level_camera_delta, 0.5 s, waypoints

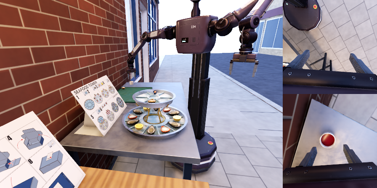R -139 400 1795, 1 100 0, 95 0 33, 72. L 609 204 887, 0 100 0, 69 0 -72, 110. Base. Camera 482, -2 33 95, 100 5 0

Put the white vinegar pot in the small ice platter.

R498501508501500500500 L500500500 B500500500
